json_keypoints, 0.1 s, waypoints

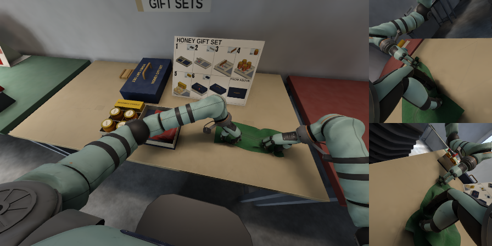R 445 -270 13, 0 0 -100, 7 100 0, 24, tips 12 17 105, 17 54 105, 4 54 105. L 448 -98 13, 0 0 -100, 15 99 0, 27, tips 12 -15 105, 17 -53 105, 4 -56 105. Base. Camera 161 18 512, 56 16 -81, 22 -97 -4
{"right": {"points": [445.3, -269.7, 132.9, 444.0, -292.2, 12.9, 447.0, -248.0, 12.8], "thumb": [12.3, 17.1, 104.6], "index": [17.3, 53.7, 104.8], "middle": [3.7, 54.2, 104.6]}, "left": {"points": [448.7, -98.3, 133.0, 451.9, -74.7, 13.0, 445.0, -121.3, 12.9], "thumb": [11.8, -15.2, 104.5], "index": [17.3, -53.4, 104.9], "middle": [3.6, -56.2, 104.6]}, "base": [0.0, 0.0, 0.000]}

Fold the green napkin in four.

{"right": {"points": [446.2, -265.9, 129.2, 444.8, -282.9, 9.1, 447.3, -247.3, 9.4], "thumb": [12.3, 22.9, 104.6], "index": [17.3, 50.8, 105.8], "middle": [3.7, 50.3, 105.7]}, "left": {"points": [448.1, -103.2, 129.4, 450.4, -84.6, 9.4, 444.8, -122.0, 9.5], "thumb": [12.8, -21.2, 104.5], "index": [17.3, -49.4, 105.9], "middle": [3.6, -52.2, 105.6]}, "base": [0.1, -1.0, 0.000]}
